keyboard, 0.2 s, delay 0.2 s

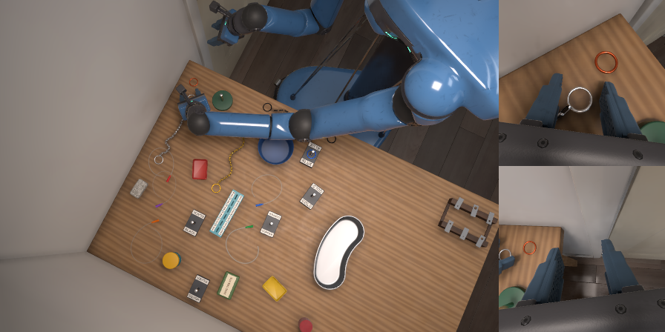R -128 1383 646, -58 80 14, 24 0 97, 46. L -221 1505 478, -24 75 62, 93 0 37, 46. Base. Camera 1526, -1 99 15, 100 1 0

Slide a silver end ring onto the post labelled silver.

L> x27
